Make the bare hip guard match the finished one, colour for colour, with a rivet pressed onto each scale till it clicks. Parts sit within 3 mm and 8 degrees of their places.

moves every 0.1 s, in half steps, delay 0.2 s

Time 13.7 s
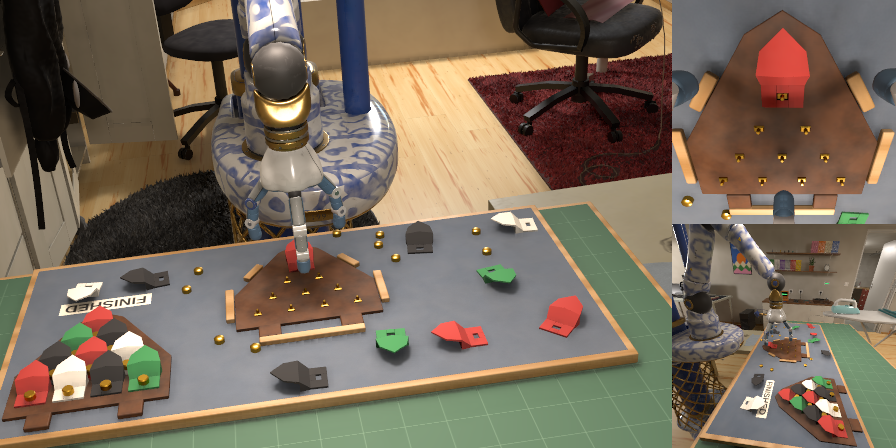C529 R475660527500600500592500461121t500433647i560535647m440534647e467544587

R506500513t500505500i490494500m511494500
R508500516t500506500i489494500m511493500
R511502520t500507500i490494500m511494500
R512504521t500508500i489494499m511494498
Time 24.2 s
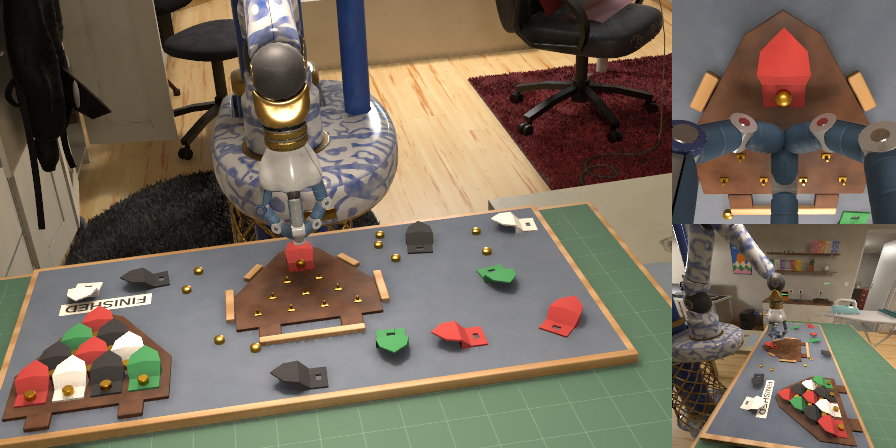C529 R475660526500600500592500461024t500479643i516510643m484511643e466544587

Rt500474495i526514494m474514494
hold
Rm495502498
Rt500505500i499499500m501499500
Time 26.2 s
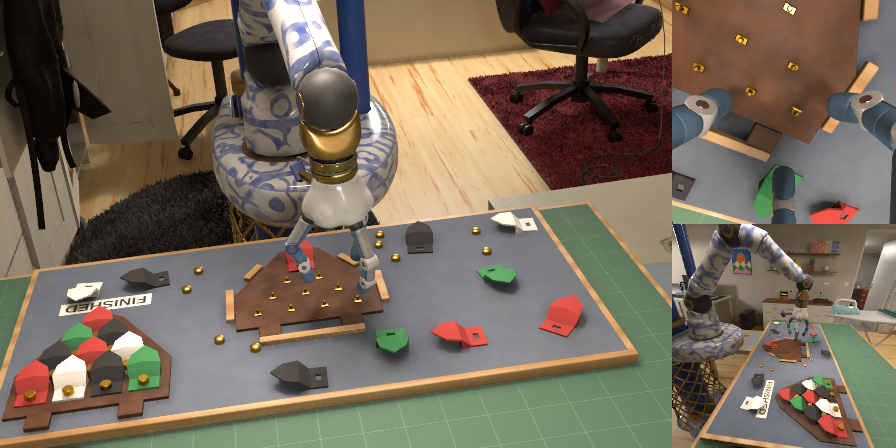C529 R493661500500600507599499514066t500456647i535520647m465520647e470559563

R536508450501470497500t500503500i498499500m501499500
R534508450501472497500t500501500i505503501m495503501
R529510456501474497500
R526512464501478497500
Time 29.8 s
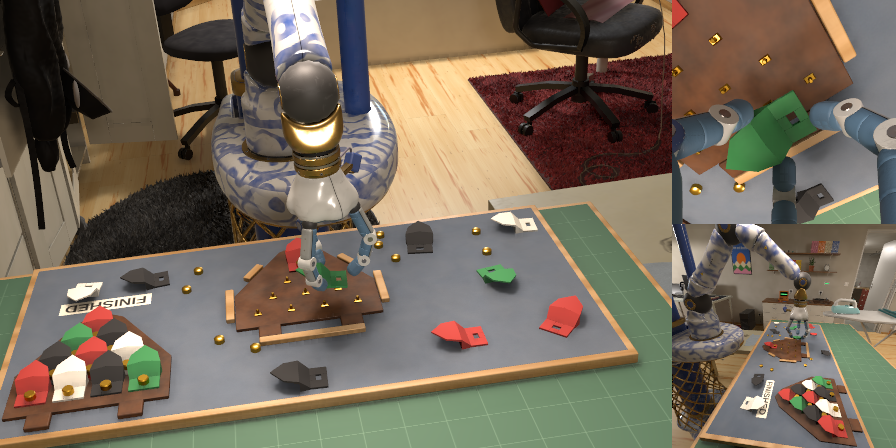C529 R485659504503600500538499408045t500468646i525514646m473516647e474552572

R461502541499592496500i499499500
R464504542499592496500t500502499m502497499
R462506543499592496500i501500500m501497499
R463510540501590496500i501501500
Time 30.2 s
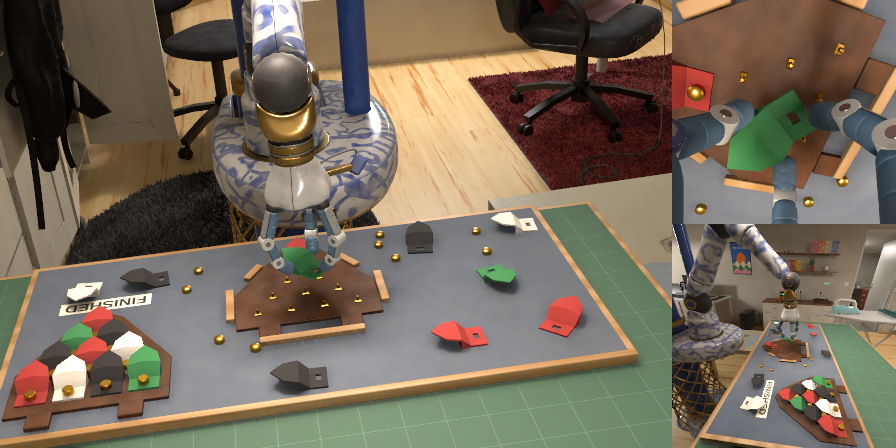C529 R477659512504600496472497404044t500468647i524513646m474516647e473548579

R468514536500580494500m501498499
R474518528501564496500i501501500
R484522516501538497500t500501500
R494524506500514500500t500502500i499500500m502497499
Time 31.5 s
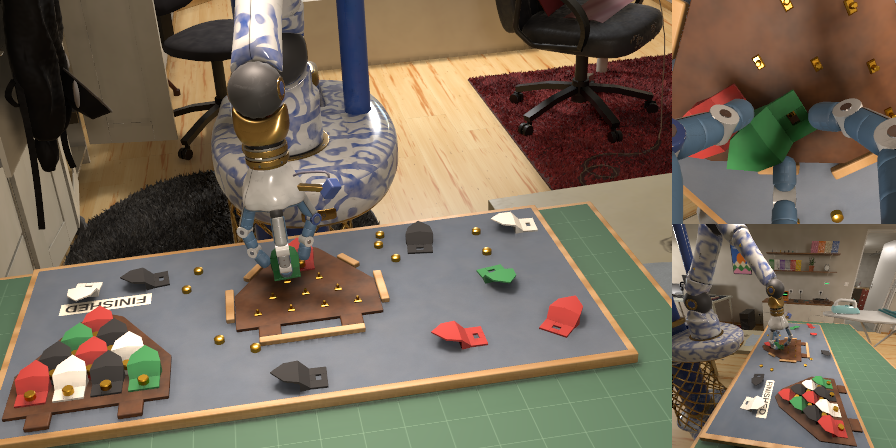C529 R470666520504600493420499440044t500468647i524514645m473516647e473546583

R498512501
R500512500500502500500
R500512500
R500508500t500504499i497498499m504496499
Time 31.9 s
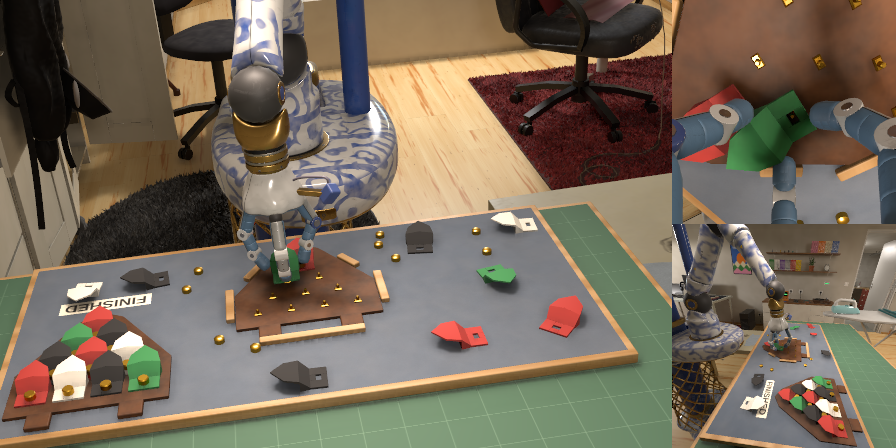C529 R470667521504600494419499442045t500468646i525514646m473516647e474547581

Rt500505499i496498498m505496498
Ri496498499m505495498
Rm504496498
Rt500503499i501500500m503496499
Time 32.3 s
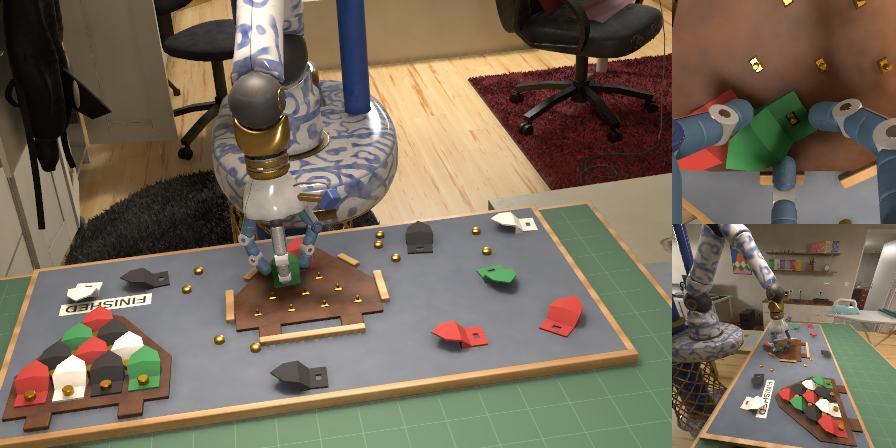C529 R470669521504600493418499442042t500468646i522513645m474516647e474547580

Rt500502500i501500500m501498500
Rt500501500m501500500
Rt500499500i501501500m499500500
Rt500498500i502501500m499501500
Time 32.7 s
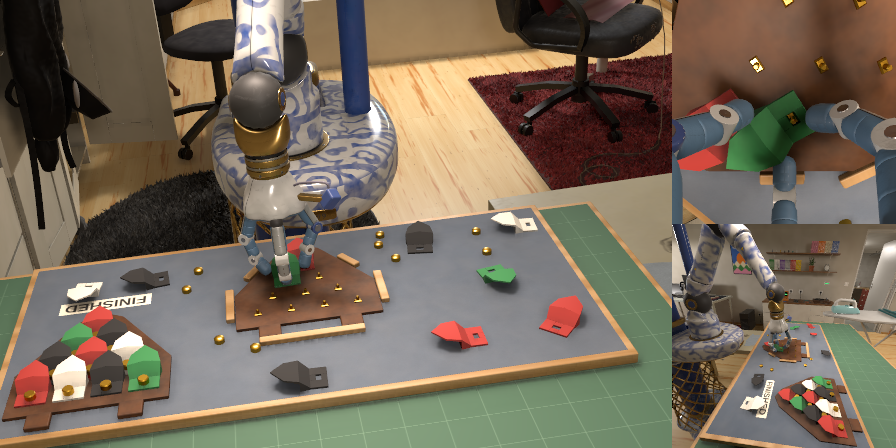C529 R470669521504600493418499442043t500468647i522513645m473516647e474547580

Rt500497500i502502500m498501500
Rt500497500i503502500m498501500
Rt500493500i508505501m494503500
R500500500i508505501
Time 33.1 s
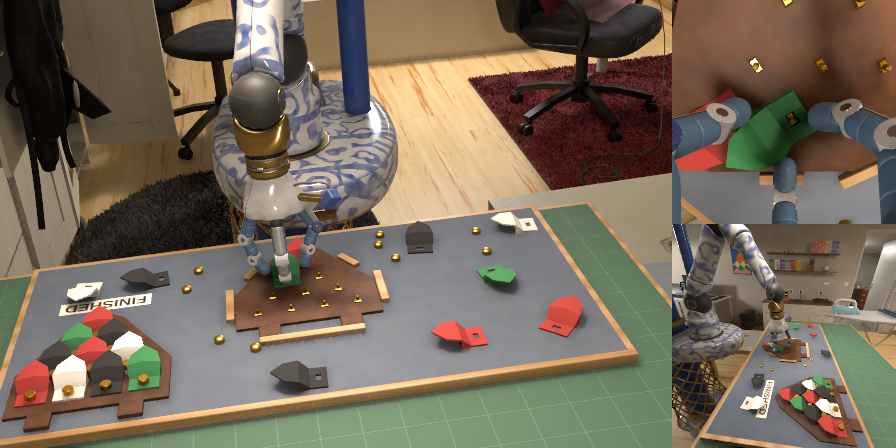C529 R470669521504600493418499442047t500466647i524514645m472517647e474547580

Ri507504501
Rt500501500
R500498500t500501500
R500494500
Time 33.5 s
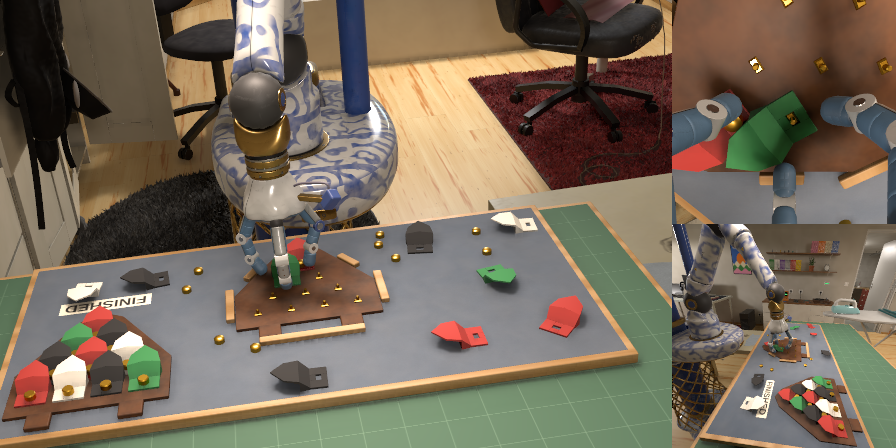C529 R470669521504600493418499442061t500460647i532519646m467520647e474547580

R500488500i501500500
R500480500
R510474503500488500500
R529470509499466503500
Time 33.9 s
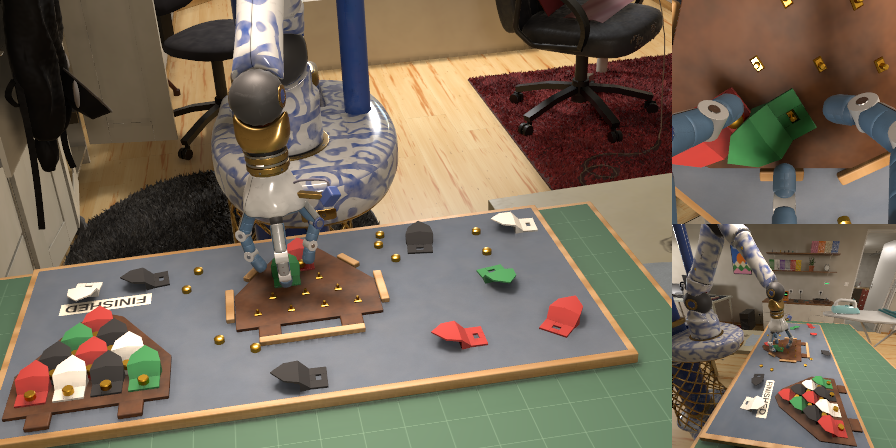C529 R470667521504600493418499442062t500461647i533519646m466520647e474546582

R553474518496442506500
R574480525496422508500
R584488528497410510500
R586494530497404510500
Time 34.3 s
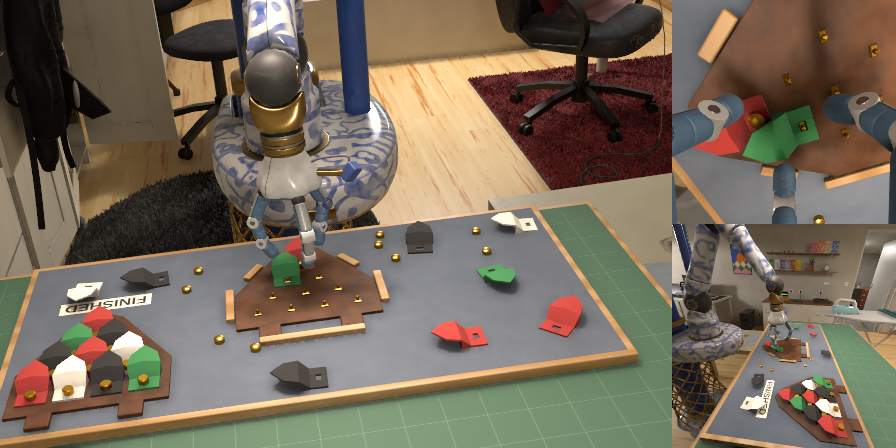C529 R480662524503600492446495416062t500461647i533519646m466520647e474544588

R586498530497402510500
R589500531497402510500
R589502531497404510500
R587506532497404510500
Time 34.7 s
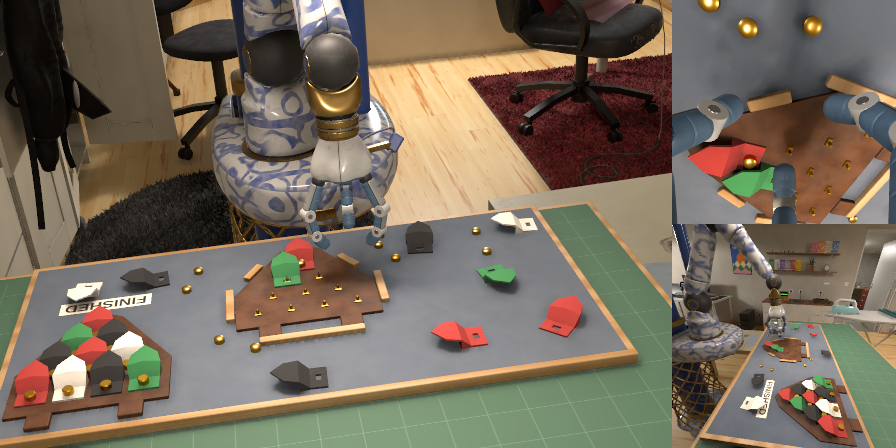C529 R495661530501600492506491401062t500461647i533519646m466520647e477543591

R581510527499410509500
R572514524499420509500
R555516519500440506500
R536516513499462504500
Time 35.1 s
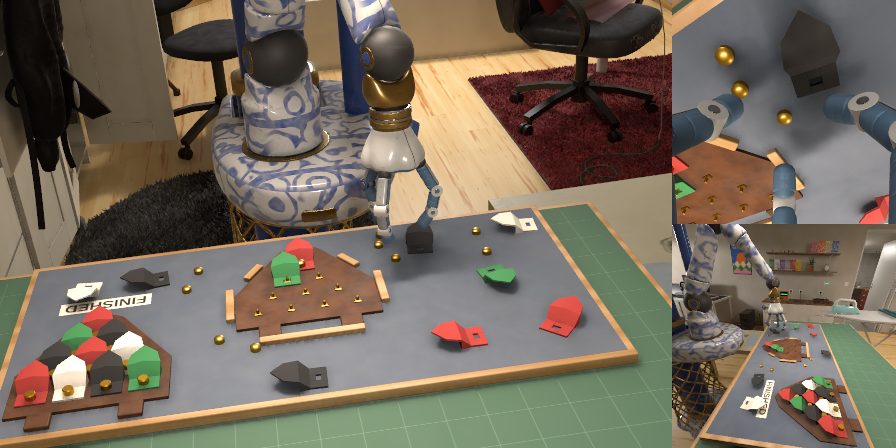C529 R513662536500600490567493427062t500461647i533519646m466520647e481543591

R519514506501480502500
R507508502500492500500
hold
hold
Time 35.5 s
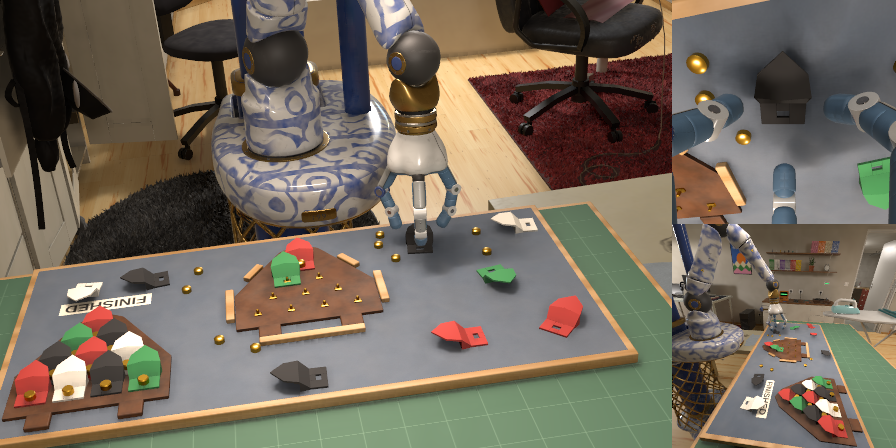C529 R520666538499599490584495446062t500461647i533519646m466520647e485545589

hold
R498514501t500505500i496498500m505497499
R498528501
R500526500499502498500t500505500i496498500
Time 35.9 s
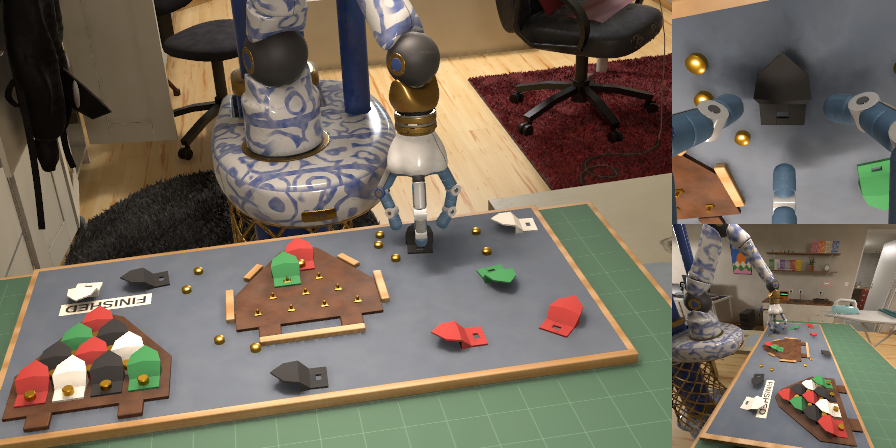C529 R519667538499599490584495446060t500462647i533519646m467519647e485545588

R500514500t500505500i496498500m504498500
Rt500504499i495497499m505497499
Rt500514495i482490493m517490493
Rt500520492i475485488m524486488
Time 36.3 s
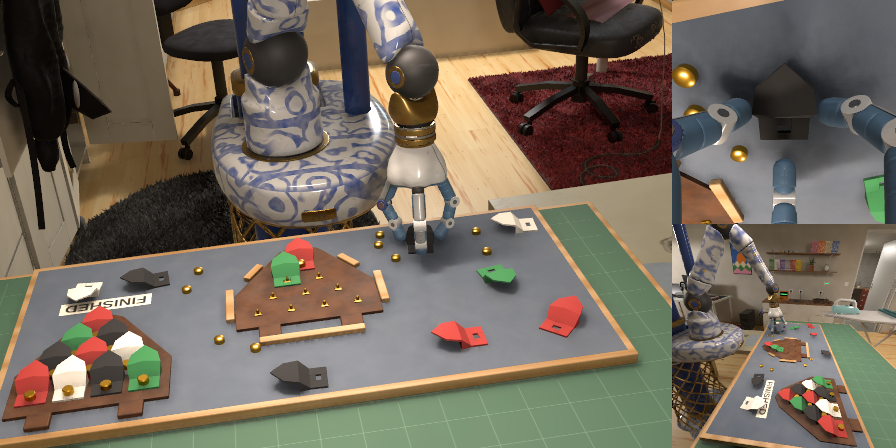C529 R520671538500599490584494445048t500468646i528516646m473516646e486547586

Rt500517494i481486491m517490492
Rt500512497i492485496m503498500
R500490500t500508498i501485499m492504506
R498478501t500506499i505487500m489506507
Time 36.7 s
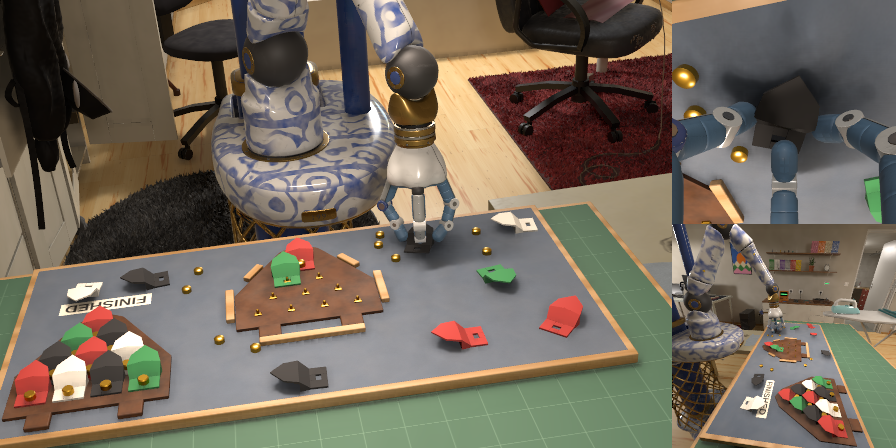C529 R520671538500599490584494445027t500471646i518520644m493505637e486547586

R490464497501498502500t500505499i503490500m490506505
R480454490499496504500t500504499i501493499m492505503
R454458478501492508500t500503499i499496499m494503502
R428468468503488514500t500502499i498497499m495503501
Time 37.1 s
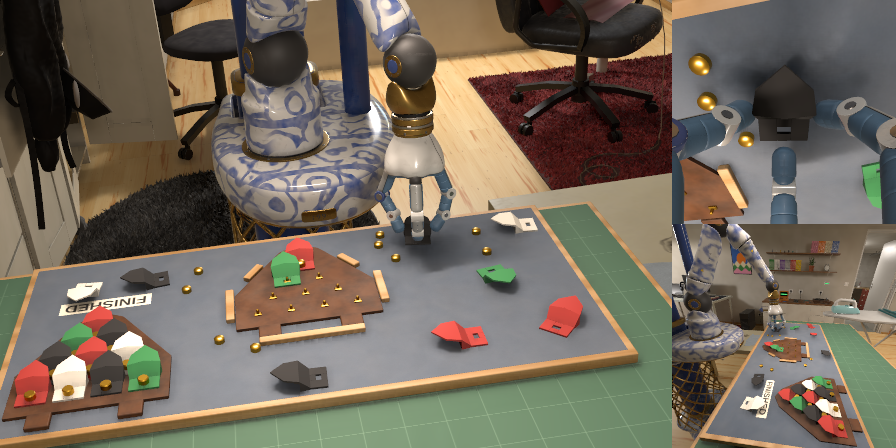C529 R517664537499599489584495447040t500469647i527515647m481511645e483544590

R412482460503484516500i498498499
R407492458502482518500m497502500
R407502458502484518500t500501500i498499500
R410508459502484518500t500502500i497498499
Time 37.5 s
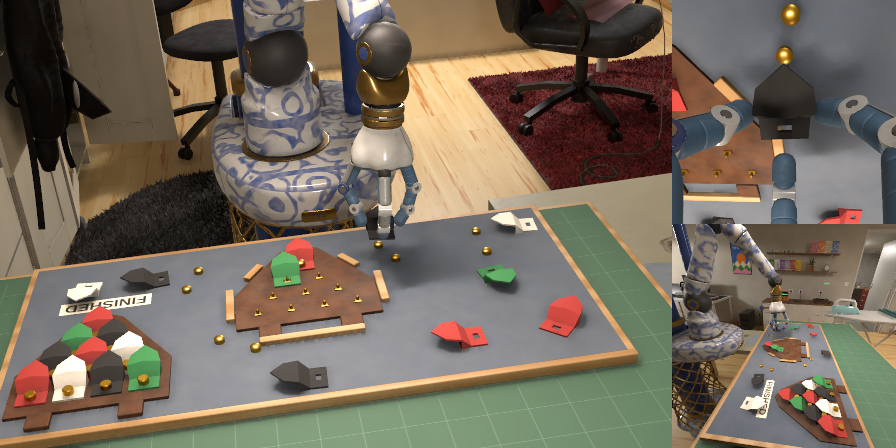C529 R500659530490599491590505456045t500469646i528516647m476514646e478544590

R423518465503486516500t500504499i494496498m503498499
R440524474502490512500t500505499i494495498
R467526484500494506500
R488524496t500503499i497496499
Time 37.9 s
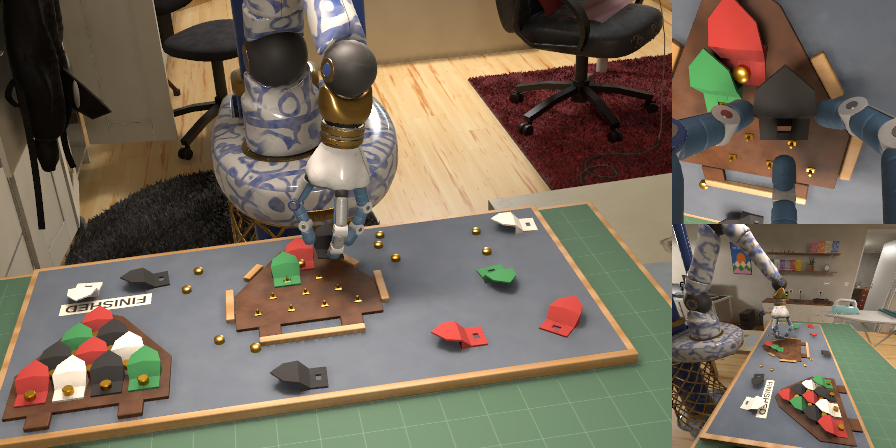C529 R484662522481598491593515465043t500469647i526516646m477513645e477546584

R498516501i498496499m499501501
Rt500502499i499497499m498501501
Ri500497500
Rt500502500m498501501
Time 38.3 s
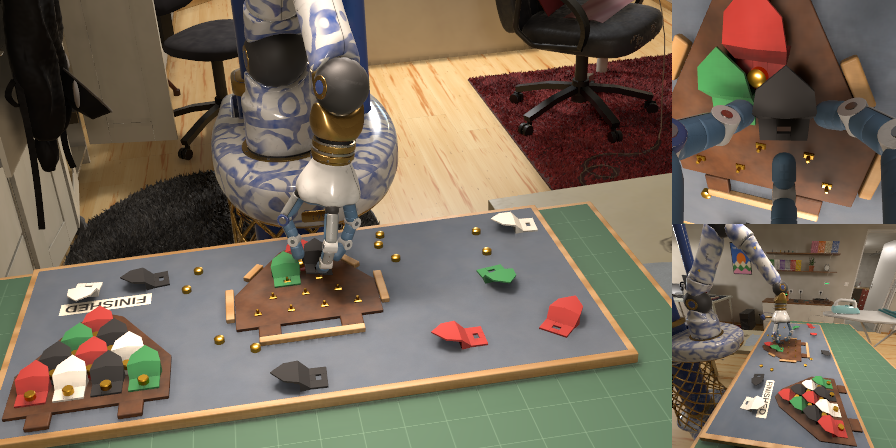C529 R482666522480598491593516466043t500469647i527516646m477513645e477547581

Rt500501500i499498500
R500504500497500499500
R499510503497498497500
R500510500m499501500
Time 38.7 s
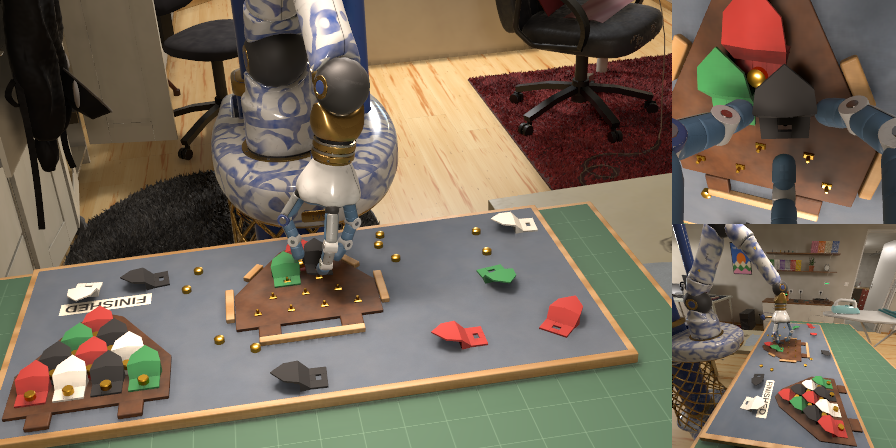C529 R482666522480598491593516466045t500469647i528516647m475514646e477547582

R500508500
hold
hold
hold
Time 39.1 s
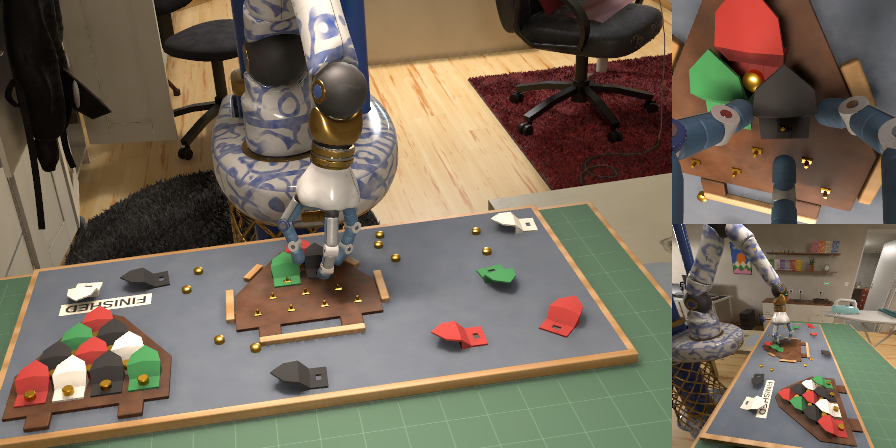C529 R482668522481598489593515467046t500469647i528516647m474515646e477547581

R499502498497502499500
R499502496497502497500i498498499
R499502498497502497500i497498499m501499500
Rt500503500i496497499
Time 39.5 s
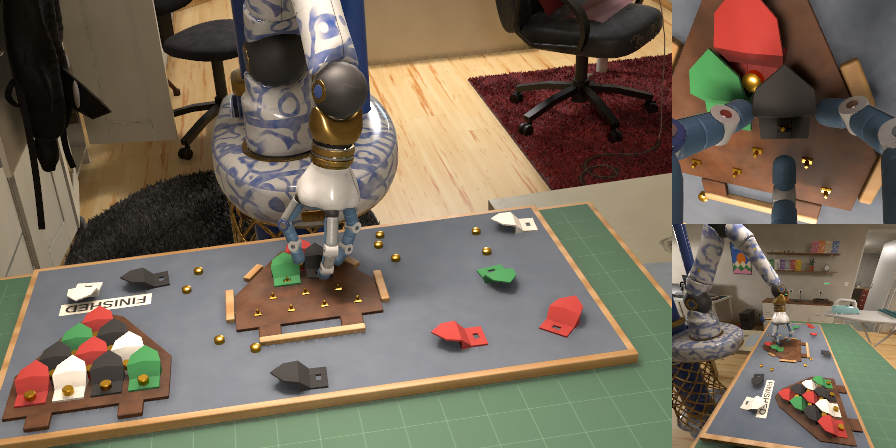C529 R482668522481598489593514466046t500469647i528516647m474515646e477547581

Rt500504499m502498499
hold
Rt500503499i498497499m500500499
R500504500502498499500t500502500i499497499m499501500
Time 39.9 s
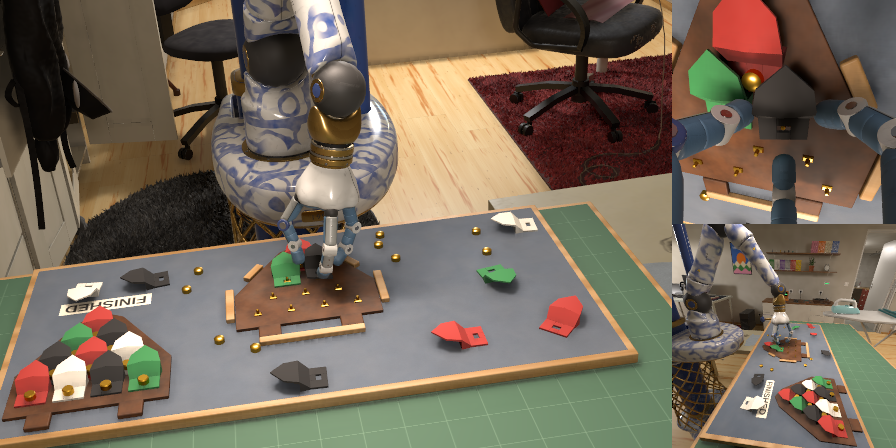C529 R482668521482598488593513465044t500469646i527516647m476514646e477547582

R500504500503496501500t500501500
Rt500503500i497496499m501500500
Rt500504499i495495498m503498499
R498504501t500505499i494495498m504498499
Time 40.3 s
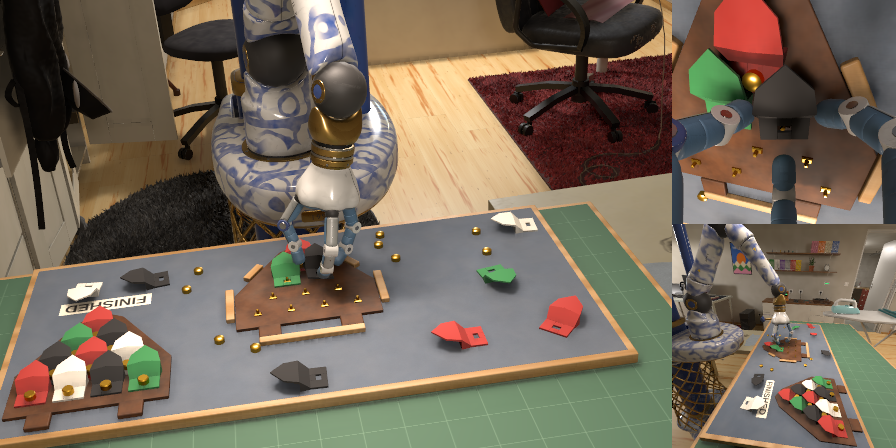C529 R483668522481598489593514467045t500469646i527516646m475514645e477547581

Rt500504499i495496499m502499500
Ri497496499m500500501
R499504498t500502500i498496499m498501501
Ri499497499
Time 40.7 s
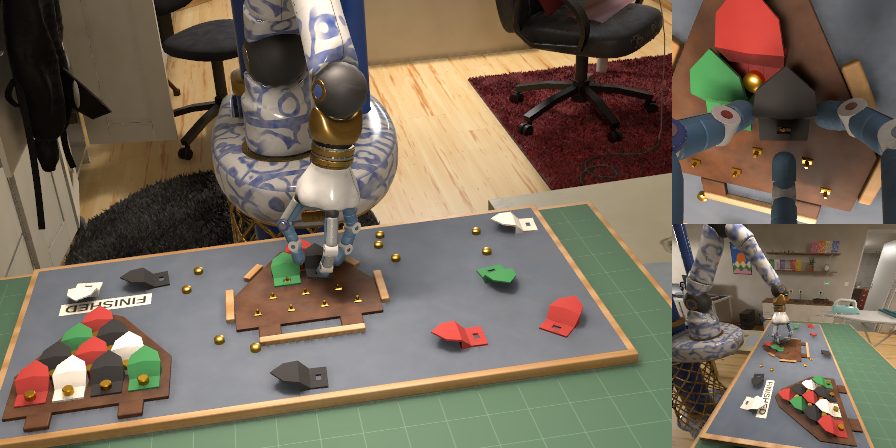C529 R482668522481598489593514467042t500470646i526517646m478513645e477547581

Rt500501500i499499500m500500499
Rt500499500i500501500
Ri501501500m500500499
Rt500498500m498501500
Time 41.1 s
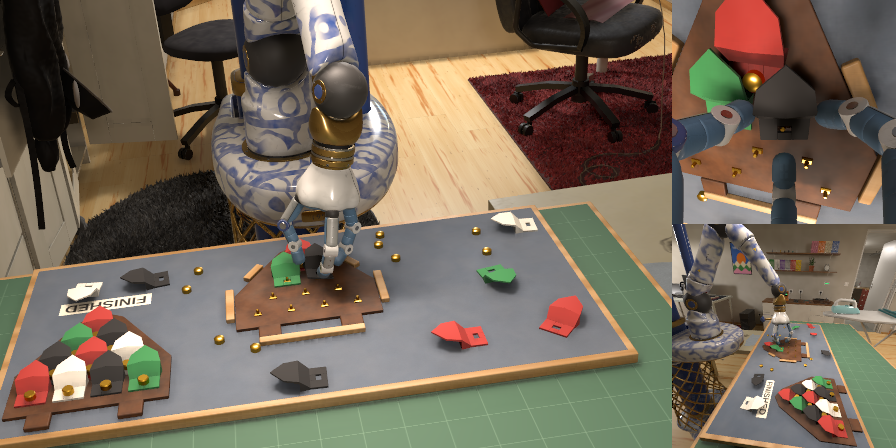C529 R482668522481598489593515467043t500469646i527517647m478513645e477547581

Rt500497500i502501499m497502500
Rt500496501i502501500
Rt500496501
Rt500495501i501500500
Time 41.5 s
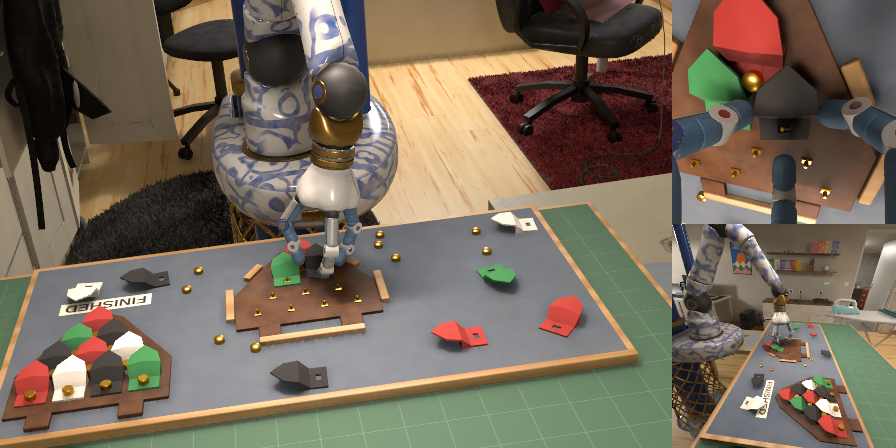C529 R483668521481598489593514467047t500468646i529519646m475514645e477547581

Ri500499500
Rt500495501
hold
Rt500496501
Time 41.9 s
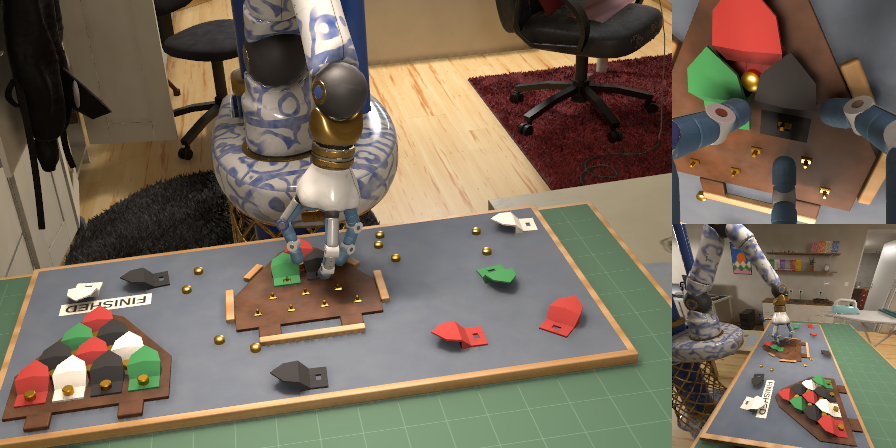C529 R483668521481598489593514467049t500466646i530518646m475515645e477547581

hold
Rt500493501i503502500m495503501
R498500501t500491501i504502500m493504501
R498494501t500491501m493504501
